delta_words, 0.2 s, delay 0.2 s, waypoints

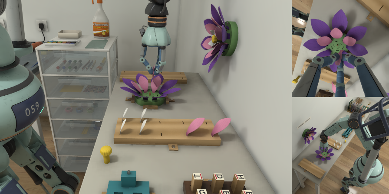R 38 249 717, 0 100 0, 100 0 1, 1, tips 0 -10 146, 7 3 146, -7 4 146. Base. Camera 365, 1 44 90, 100 -3 0

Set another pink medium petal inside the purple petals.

R down 23 away 1 tipaway 0 close 1t500501500i497499498m504498498 B500500500
